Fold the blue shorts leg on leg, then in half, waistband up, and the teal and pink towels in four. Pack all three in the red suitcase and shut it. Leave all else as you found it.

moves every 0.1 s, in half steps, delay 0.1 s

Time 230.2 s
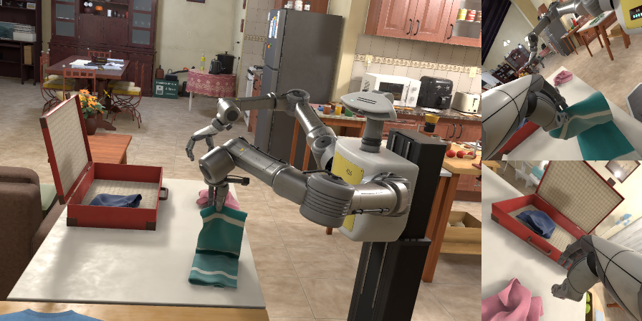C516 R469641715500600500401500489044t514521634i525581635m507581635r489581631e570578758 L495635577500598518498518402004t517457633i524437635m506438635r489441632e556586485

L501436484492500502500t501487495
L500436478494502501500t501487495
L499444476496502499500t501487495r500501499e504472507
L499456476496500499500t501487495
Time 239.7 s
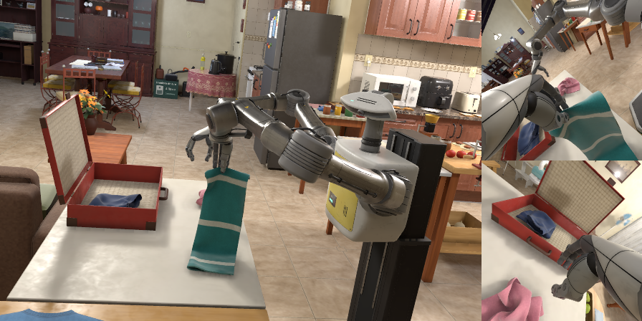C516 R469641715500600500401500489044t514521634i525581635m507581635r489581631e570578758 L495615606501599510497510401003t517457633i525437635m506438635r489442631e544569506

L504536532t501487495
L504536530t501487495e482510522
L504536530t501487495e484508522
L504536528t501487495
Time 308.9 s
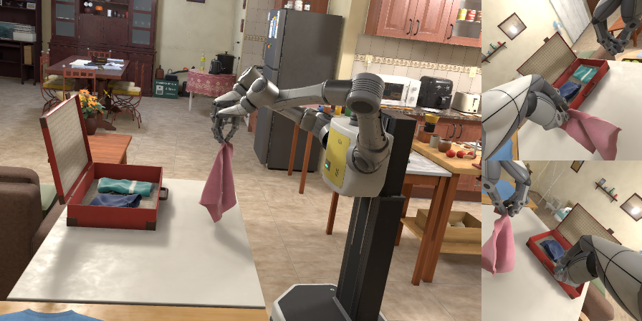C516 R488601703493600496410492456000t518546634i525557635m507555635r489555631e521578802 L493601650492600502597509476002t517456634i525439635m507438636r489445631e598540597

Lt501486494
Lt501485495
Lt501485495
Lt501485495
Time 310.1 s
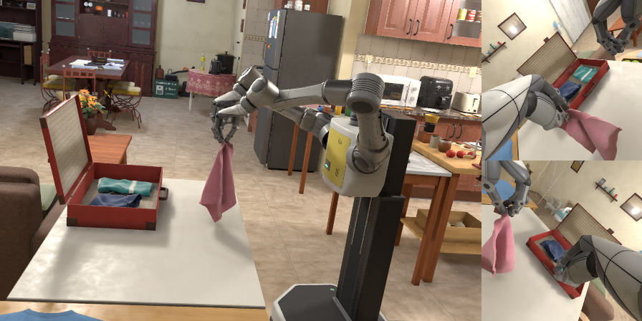C516 R488601703493600496410492456000t518546634i525557635m507555635r489555631e521578802 L493601650492600502597509476002t517456634i525439635m507438636r489445631e598540597

Lt501486494
Lt501486494
Lt501485495
Lt501485495
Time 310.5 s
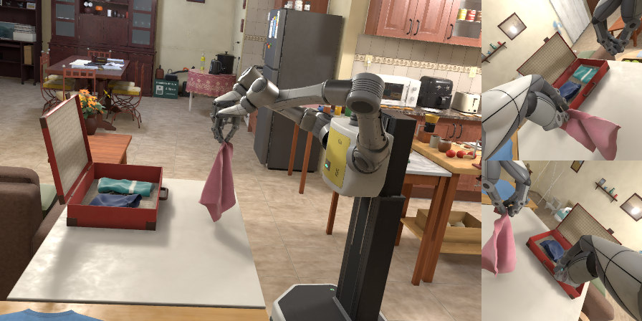C516 R488601703493600496410492456000t518546634i525557635m507555635r489555631e521578802 L493601650492600502597509476002t517457633i525439635m507438636r489445631e598540597

Lt501485495
Lt501486494
Lt501486494
Lt501486494
Lt501485495
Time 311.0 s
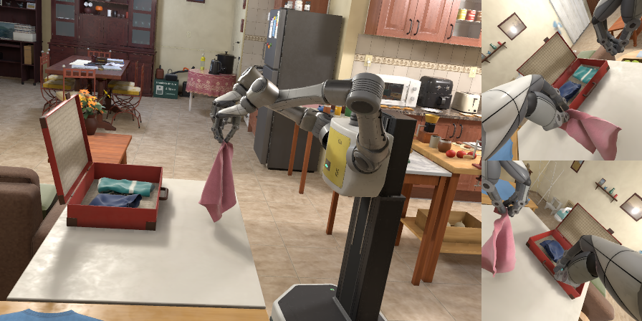C516 R488601703493600496410492456000t518546634i525557635m507555635r489555631e521578802 L493601650492600502597509476002t517456633i525439635m507438636r489445631e598540597

Lt501485495
Lt501485495
Lt501486494
Lt501486494
Lt501486494
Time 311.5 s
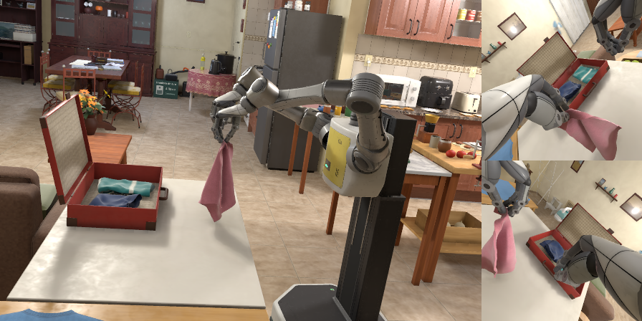C516 R488601703493600496410492456000t518546634i525557635m507555635r489555631e521578802 L493601650492600502597509476002t517456633i525439635m507438636r489445631e598540597

Lt501485495
Lt501485495
Lt501485495
Lt501486494
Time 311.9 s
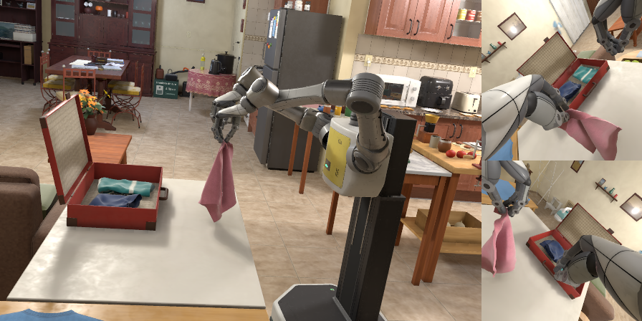C516 R488601703493600496410492456000t518546634i525557635m507555635r489555631e521578802 L493601650492600502597509476002t517456634i525439635m507438636r489445631e598540597

Lt501486494
Lt501486494
Lt501485494
Lt501485495
Lt501485495
Lt501485495
Lt501486494
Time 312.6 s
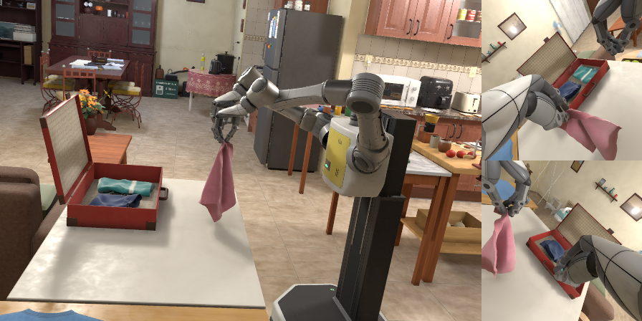C516 R488601703493600496410492456000t518546634i525557635m507555635r489555631e521578802 L493601650492600502597509476002t517456634i525439635m507438636r489445631e598540597

Lt501486494
Lt501486494
Lt501485495
Lt501485495
Lt501485495
Lt501486494
Lt501486494
Lt501486494
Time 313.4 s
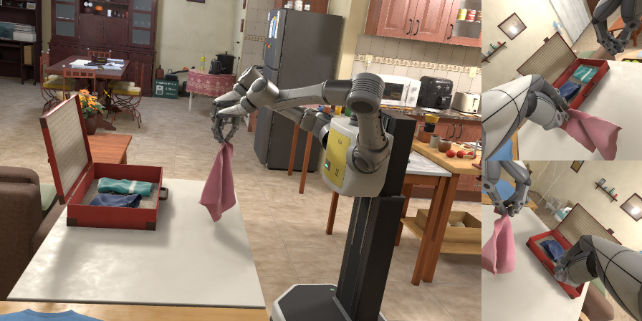C516 R488601703493600496410492456000t518546634i525557635m507555635r489555631e521578802 L493601650492600502597509476002t517456633i525439635m507438636r489445631e598540597

Lt501485495
Lt501485495
Lt501485495
Lt501486494
Lt501486494
Lt501486494
Lt501485494
Lt501485495
Lt501485495
Lt501485495
Lt501486494
Lt501486494
Lt501486494
Lt501485495
Lt501485495
Lt501485495
Lt501486494
Lt501486494
Lt501486494
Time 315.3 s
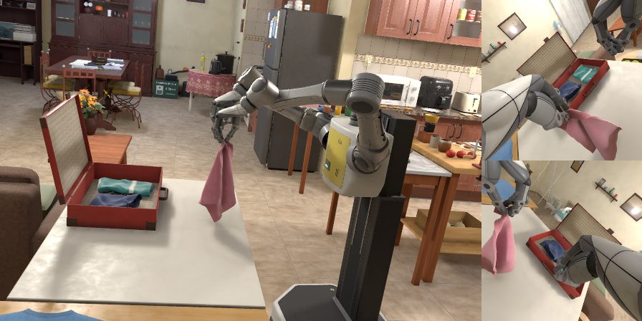C516 R488601703493600496410492456000t518546634i525557635m507555635r489555631e521578802 L493601650492600502597509476002t517456634i525439635m507438636r489445631e598540597

Lt501485495
Lt501485495
Lt501485495
Lt501486494
Lt501486494
Lt501486494
Lt501485494
Lt501485495
Lt501485495
Lt501485495
Lt501486494
Lt501486494
Lt501486494
Lt501485495
Lt501485495
Lt501485495
Lt501486494
Lt501486494
Lt501486494
Lt501485495
Lt501485495
Lt501485495
Lt501486494
Lt501486494
Lt501486494
Lt501485494
Lt501485495
Lt501485495
Lt501485495
Lt501486494
Lt501486494
Lt501486494
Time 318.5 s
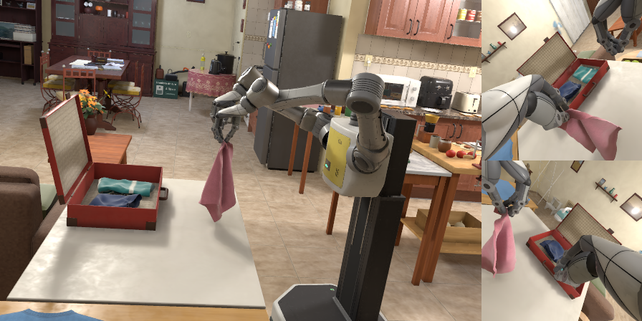C516 R488601703493600496410492456000t518546634i525557635m507555635r489555631e521578802 L493601650492600502597509476002t517456633i525439635m507438636r489445631e598540597

Lt501485495
Lt501485495
Lt501485495
Lt501486494
Lt501486494
Lt501486494
Lt501485495
Lt501485495
Lt501485495
Lt501486494
Lt501486494
Lt501486494
Lt501485494
Lt501485495
Lt501485495
Lt501485495
Lt501486494
Lt501486494
Lt501486494
Lt501485495
Lt501485495
Lt501485495
Lt501486494
Lt501486494
Lt501486494
Lt501485494
Lt501485495
Lt501485495
Lt501485495
Lt501486494
Lt501486494
Lt501486494
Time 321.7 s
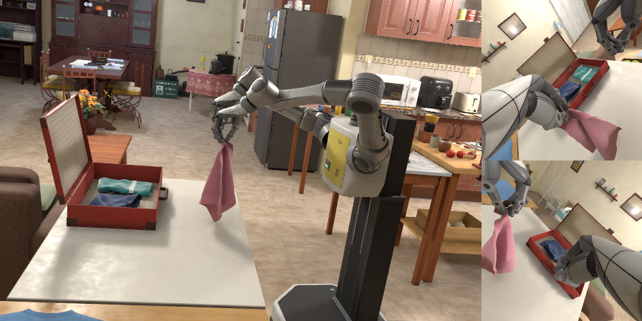C516 R488601703493600496410492456000t518546634i525557635m507555635r489555631e521578802 L493601650492600502597509476002t517456633i525439635m507438636r489445631e598540597

Lt501485495
Lt501485495
Lt501485495
Lt501486494
Lt501486494
Lt501486494
Lt501485494
Lt501485495
Lt501485495
Lt501485495
Lt501486494
Lt501486494
Lt501486494
Lt501485495
Lt501485495
R504506501495502497500t500502499i499498499m500500499r500501500 Lt501485495
R508516500489504494500t500501500i499498500m500500499 Lt501486494
R510528500482506489500t499496500i500502500m500504500r500504500 Lt501486494
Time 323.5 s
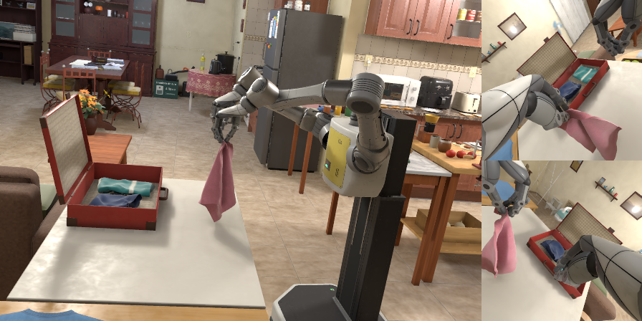C516 R489602702494600494410492457000t518546634i525557635m507555635r489556631e521579802 L493601650492600502597509476002t517456634i525439635m507438636r489445631e598540597

R512538498475508487500i500501500m500502501r500502500 Lt501486494
R515544495473508487500t499495500i500502500m500504501r500504500 Lt501485494
R515544495471508488500t500499500i500501500m500501500r500501500 Lt501485495
R514544491471510488500t499497500i500503500m500504500r500504500 Lt501485495
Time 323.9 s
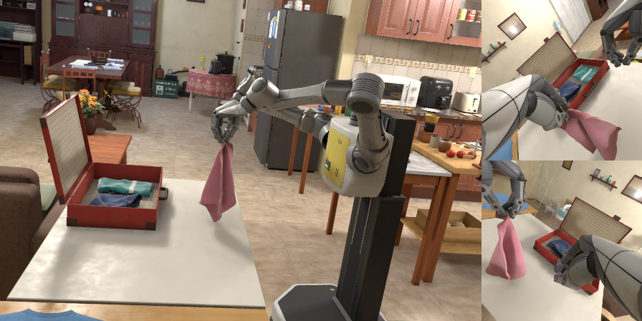C516 R491610701502597476407493464001t517542635i525559636m507559636r489560631e520588807 L493601650492600502597509476002t517457633i525439635m507438636r489445631e598540597

R516546489471510486500t500499500i500501500m500501500r500500501 Lt501485495
R516546487471508488500t499497500i500503500m500504500r500503500 Lt501486494
R515546485471508490500t500499500i500501500m500501500r499500500 Lt501486494
R517546484469510490500t499497500i500503500m500503500r500504500 Lt501486494
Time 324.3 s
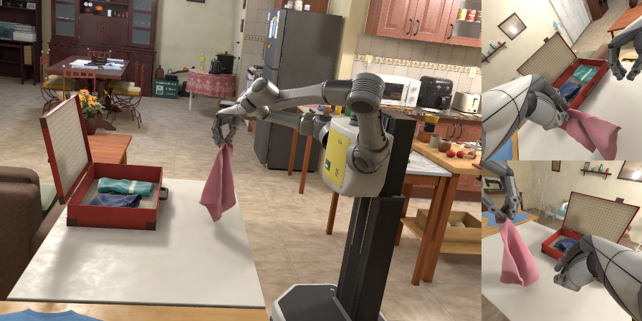C516 R494620697508589456404495472006t517540635i525561635m507562635r489562631e521601812 L493601650492600502597509476002t517456633i525439635m507438636r489445631e598540597

R517546482469510488500t500499500i500501500m499500500r500501500 Lt501485495
R514546481469510490500t499497500i500503500m500503500r500504500e510580508 Lt501485495
R516548476470510492500t500500499i500501500m501500500r501500500 Lt501485495
R517548474470510492500t500497500i500503500m500503500r500503500 Lt501486494
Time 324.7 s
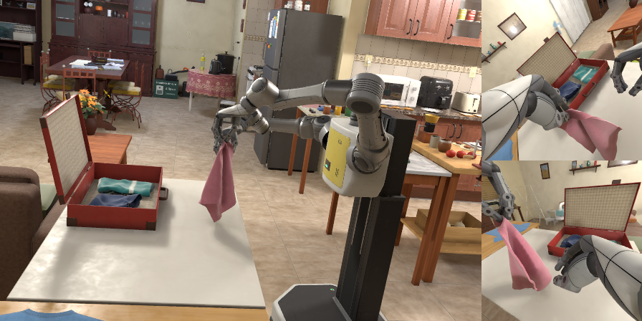C516 R497629692511576436402497480011t516537635i525564635m506564635r488565631e522618814 L493601650492600502597509476002t517456634i525439635m507438636r489445631e598540597

R514546471470510492500t500499500i499500500m500501500r501500500 Lt501486494
R514542471472508493500t499496500i500503500m500504500r500504500 Lt501486494
R513536473474508495500t499494500i500506500m500506500r500506500 Lt501485494
R510528480479508496500t499491500i500509500m500509500r499509500 Lt501485495
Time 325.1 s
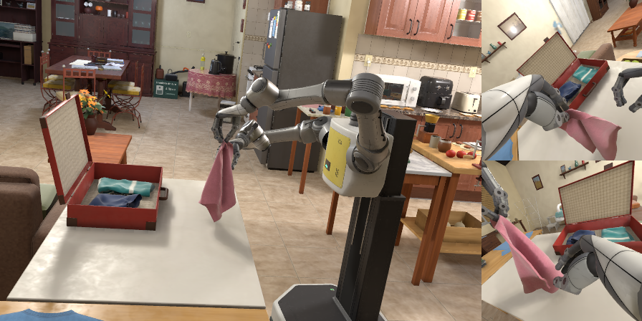C516 R500638685510561421401499487016t516535634i525566635m507567635r489567631e526638812 L493601650492600502597509476002t517457633i525439635m507438636r489445631e598540597

R507520484485506497500t498490500i500511500m500511500r500510500 Lt501485495
R506510491t498490500i500510500m500510500r500510500 Lt501485495
Lt501486494
R502500500498500500500 Lt501486494
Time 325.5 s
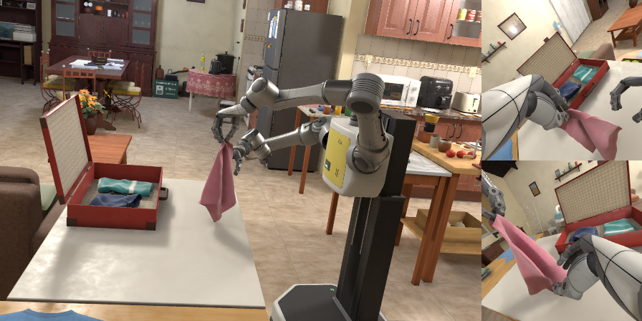C516 R501642682508554416400500490040t514523634i525579635m507579635r489580631e529650808 L493601650492600502597509476002t517456634i525439635m507438636r489445631e598540597

Lt501486494
Lt501485494
Lt501485495
Lt501485495
Lt501485495
Lt501486494
Lt501486494
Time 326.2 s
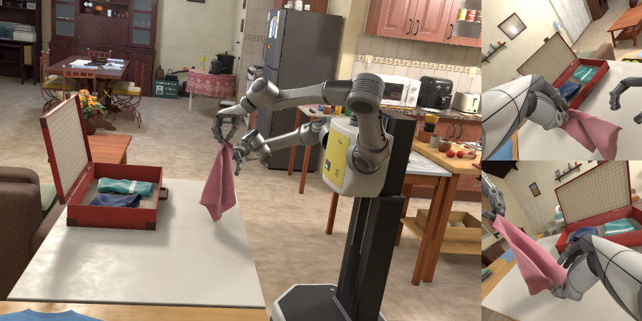C516 R501642682508553416400500490044t514521634i525581635m507581635r489582631e530651808 L493601650492600502597509476002t517456634i525439635m507438636r489445631e598540597

R502498502 Lt501486494
Lt501485494
Lt501485495
R502500500 Lt501485495
R502504491 Lt501485495
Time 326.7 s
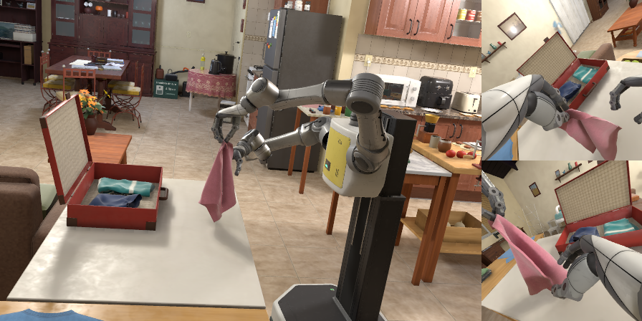C516 R501642682508553416400500490044t514521634i525581635m507581635r489582631e530651808 L493601650492600502597509476002t517456633i525439635m507438636r489445631e598540597

R503510483t500501500i500499500m500499500r500499500 Lt501486494
R503514477 Lt501486494
R502516471 Lt501486494
R504518469t500501500i500499500m500499500r500499500e498512470 Lt501485494
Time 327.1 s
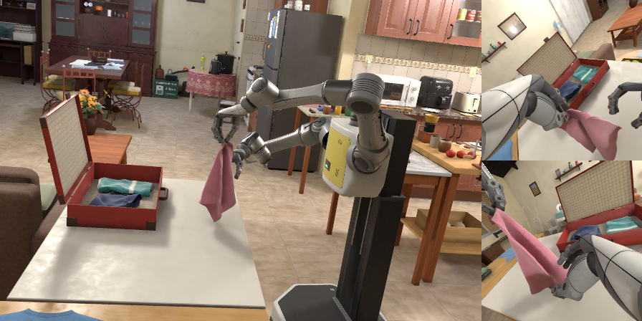C516 R501645678508553416401500490042t514521634i525580635m507580635r489581631e530653805 L493601650492600502597509476002t517456633i525439635m507438636r489445631e598540597

R504518469t500501500r500498500 Lt501485495
R504518471t500506499i500497500m500498500 Lt501485495
R505518473t500501500i500499500m500499500 Lt501485495
R505516474 Lt501486494
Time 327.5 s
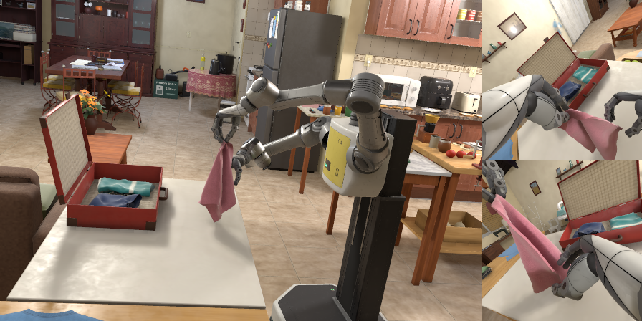C516 R502649671509553416401500490038t514525634i525578635m507579635r489579631e530656798 L493601650492600502597509476002t517456634i525439635m507438636r489445631e598540597

R502512479 Lt501486494
R503508485 Lt501486494
R502504491 Lt501485494
R502502498 Lt501485495
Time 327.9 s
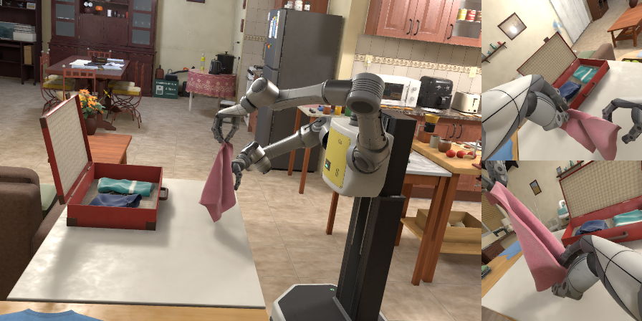C516 R502652666508553416401500490039t514523634i525578635m507578635r489579631e530659794 L493601650492600502597509476002t517457633i525439635m507438636r489445631e598540597

Lt501485495
Lt501485495
Lt501486494
Lt501486494
Lt501486494
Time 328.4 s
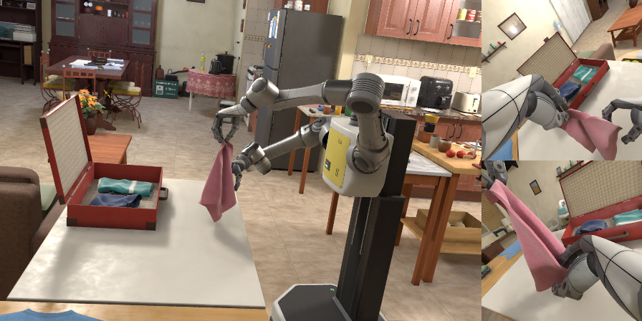C516 R502652666508553416400500490039t514523634i525578635m507578635r489579631e530659793 L493601650492600502597509476001t517456633i525439635m507438636r489445631e598540597

Lt501485494
R503496504 Lt501485495
Lt501485495
Lt501485495
Lt501486494
Rt500501500i500499500m500499500r500499500 Lt501486494
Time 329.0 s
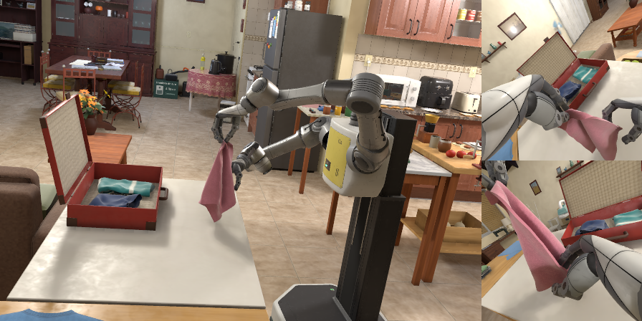C516 R502652666508553416400500490039t514523634i525578635m507578635r489579631e530659793 L493601650492600502597509476002t517456634i525439635m507438636r489445631e598540597

Rr500497500 Lt501486494
Rt501507499i500496500m500498500 Lt501485494
Rt500502500i500498500m500498500 Lt501485495
Rt500505499i500497499r500497500 Lt501485495
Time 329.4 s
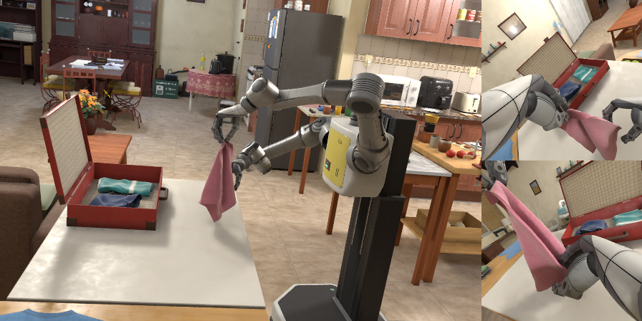C516 R502652666508553416400500490033t515527634i525576635m507577635r489576631e530659793 L493601650492600502597509476002t517456633i525439635m507438636r489445631e598540597

Rt500498500i500499500r500499500 Lt501485495
Rt500502500i500497500m500497500r500497500 Lt501486494
Rt500504500i500498500m500498500 Lt501486494
Rt500499500i500501500m500499500r500499500 Lt501486494
Rt500500501i500499500m500498500 Lt501485494
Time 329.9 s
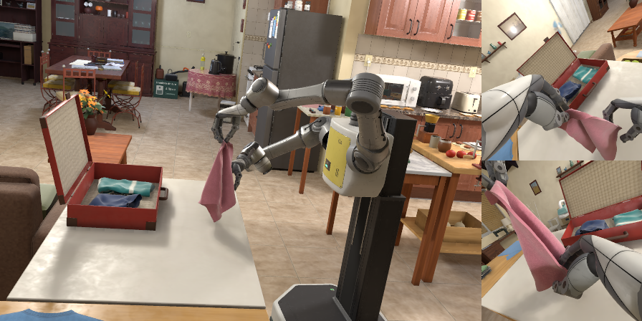C516 R502652666508553416400500490028t515529634i525573635m506574635r489573631e530659793 L493601650492600502597509476002t517456633i525439635m507438636r489445631e598540597

Rt500505499i500496500r500497500 Lt501485495
Rt500499500i500501500m500499500r500499500 Lt501485495
Rt500502500i500499500m500497500r500498500 Lt501485495
Rt500503500i500498500m500499500 Lt501486494
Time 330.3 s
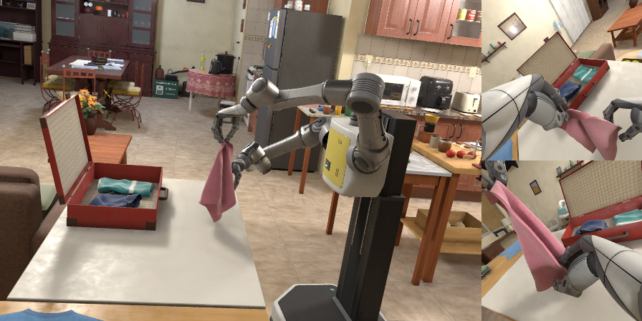C516 R502652666508553416400500490024t515531634i525571635m506572635r489571631e530659793 L493601650492600502597509476002t517456633i525439635m507438636r489445631e598540597

Rt500499500i500501500 Lt501486494
Rt500501500i500498500m500499500 Lt501486494
Rt500505499i500497500m500498500r500497500 Lt501486494
Rt500499500i500501500m500499500r500499500 Lt501485495
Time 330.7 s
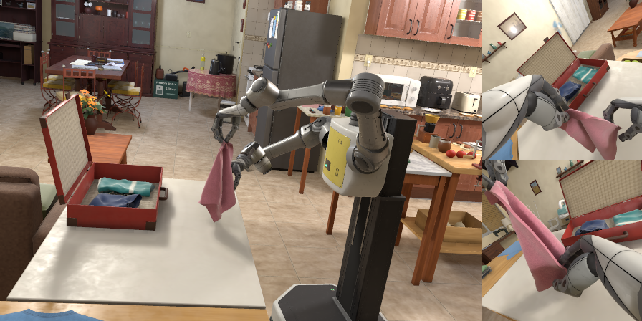C516 R502652666508553416400500490024t515531634i525571635m506571635r489571631e530659793 L493601650492600502597509476002t517457633i525439635m507438636r489445631e598540597

Rt500501500i500499500m500497500r500498500 Lt501485495
Rt500501500i500498500m500499500 Lt501485495
Rt501510498i499493499m500497499 Lt501486494
Rt500500501i500499500m500499500 Lt501486494
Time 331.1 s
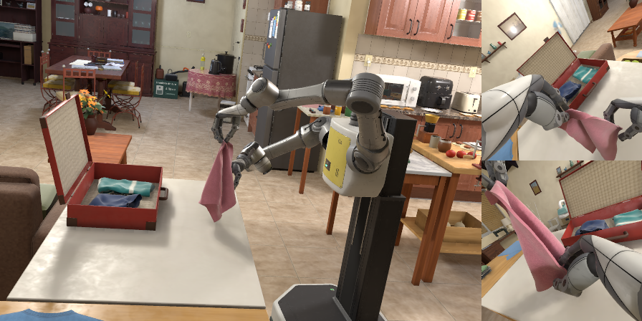C516 R502652666508553416400500490019t516533634i525569635m506568635r489568631e530659793 L493601650492600502597509476002t517456633i525439635m507438636r489445631e598540597

Rt499500500i500499500m500499500r500498500 Lt501486494
Rt500504499i500497499m500497500r500497500 Lt501485495
Rt500500501i500499500m500499500r500498500 Lt501485495
Rt499500500r500498500 Lt501485495
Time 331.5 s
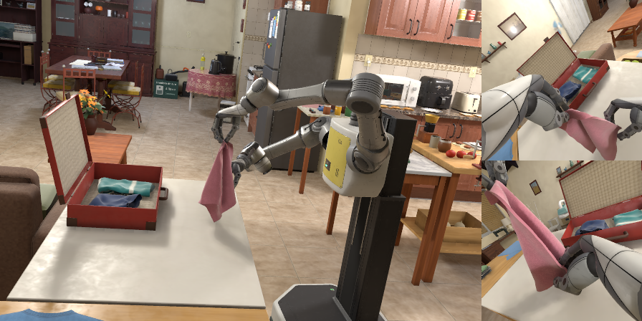C516 R502652666508553416400500490013t516537633i524566635m506566635r489566631e530659793 L493601650492600502597509476002t517457633i525439635m507438636r489445631e598540597

Rt500507498i500497499m500498499 Lt501486494
Rt500500501i500500501m500499500 Lt501486494
Rt500502500i500499500 Lt501486494
Rt500507498i500497499m500498500r500496500 Lt501485495
